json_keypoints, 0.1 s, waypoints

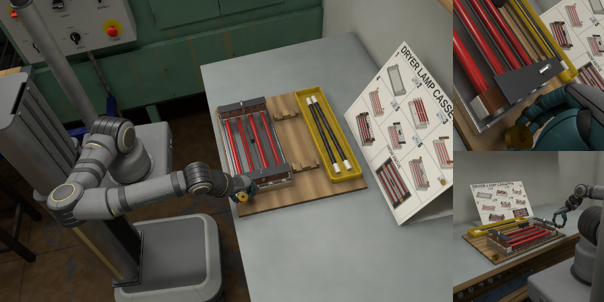R 403 -184 61, 0 0 -100, 93 37 0, 22, tips 13 22 104, 21 56 106, 6 56 105. Base. Camera 438 -778 1009, -6 63 -78, 99 -8 -13
{"arm": {"points": [403.4, -183.4, 181.1, 384.0, -191.7, 61.1, 423.0, -176.2, 61.1], "thumb": [12.5, 21.5, 104.1], "index": [20.6, 55.9, 105.7], "middle": [5.7, 56.2, 104.7]}, "base": [0.0, 0.0, 0.000]}

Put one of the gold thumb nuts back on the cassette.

{"arm": {"points": [416.7, -171.0, 249.6, 409.6, -183.3, 129.6, 424.0, -159.0, 129.6], "thumb": [14.6, 36.6, 100.1], "index": [18.6, 46.0, 102.7], "middle": [5.4, 50.7, 102.8]}, "base": [0.5, -0.7, 0.000]}
